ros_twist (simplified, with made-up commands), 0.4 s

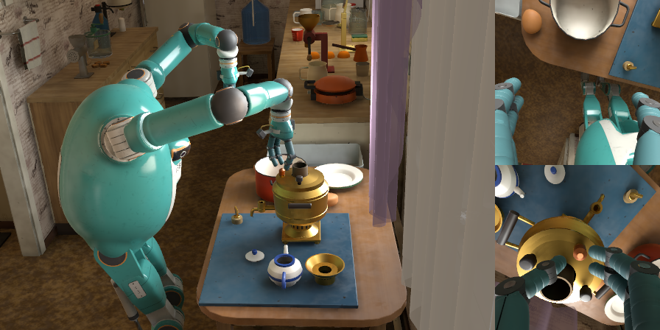R 472 -121 270, 0 0 -100, -45 89 0, 26, tips 0 -22 145, 12 21 147, -12 21 147. L 348 205 351, 1 0 -100, 0 -100 0, 126, tips 0 75 145, 12 -74 147, -12 -74 147. Camera 232 -1825 1085, 7 90 -43, 99 -10 -6

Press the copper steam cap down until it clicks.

right_twist: {linear: {x: 0.000, y: 0.002, z: -0.009}, angular: {x: 0.00, y: 0.00, z: 0.00}}
right_gripper: {position: 0.009}
right_thumb: {thumb_x: 0.000, thumb_y: 0.013, thumb_z: 0.000}
right_index: {index_x: 0.000, index_y: -0.012, index_z: 0.000}
right_middle: {middle_x: 0.000, middle_y: -0.015, middle_z: 0.000}
left_twist: {linear: {x: 0.000, y: 0.000, z: 0.000}, angular: {x: 0.00, y: 0.00, z: 0.00}}
left_gripper: {position: 0.126}
left_thumb: {thumb_x: 0.000, thumb_y: 0.000, thumb_z: 0.000}
left_index: {index_x: 0.000, index_y: 0.000, index_z: 0.000}
left_middle: {middle_x: 0.000, middle_y: 0.000, middle_z: 0.000}
